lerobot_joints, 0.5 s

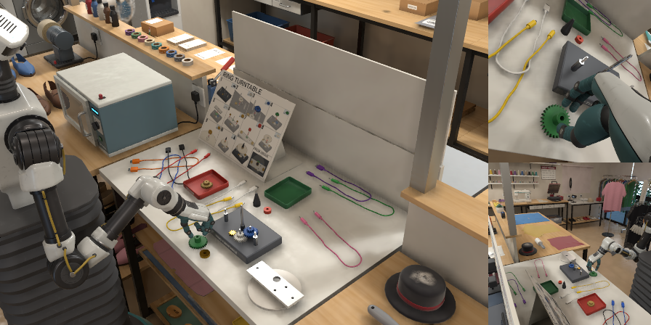R joints -8 16 131 9 -85 15, 376 -281 904, -1 1 -100, 100 -9 -1, 26, tips 15 26 124, 24 67 126, 6 67 125, -10 40 66, -21 39 59. Torso joints 391. Camera -84 -1423 1955, 41 73 -55, 86 -51 -5
{"j1.pos": -8.3, "j2.pos": 16.4, "j3.pos": 131.0, "j4.pos": 8.7, "j5.pos": -84.9, "j6.pos": 15.0, "grip.pos": 27, "thumb_x.pos": 15.1, "thumb_y.pos": 26.4, "thumb_z.pos": 124.5, "index_x.pos": 23.7, "index_y.pos": 67.4, "index_z.pos": 125.6, "middle_x.pos": 6.1, "middle_y.pos": 67.1, "middle_z.pos": 125.5, "ring_x.pos": -9.8, "ring_y.pos": 39.8, "ring_z.pos": 66.1, "little_x.pos": -21.4, "little_y.pos": 39.0, "little_z.pos": 59.3, "t1.pos": 390.5}

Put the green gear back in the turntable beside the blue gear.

{"j1.pos": -9.7, "j2.pos": 14.5, "j3.pos": 128.6, "j4.pos": 6.7, "j5.pos": -81.1, "j6.pos": 13.4, "grip.pos": 0, "thumb_x.pos": 15.2, "thumb_y.pos": 34.2, "thumb_z.pos": 124.5, "index_x.pos": 23.8, "index_y.pos": 56.5, "index_z.pos": 125.7, "middle_x.pos": 6.0, "middle_y.pos": 58.9, "middle_z.pos": 125.1, "ring_x.pos": -9.9, "ring_y.pos": 40.0, "ring_z.pos": 65.4, "little_x.pos": -21.2, "little_y.pos": 39.0, "little_z.pos": 59.2, "t1.pos": 390.5}
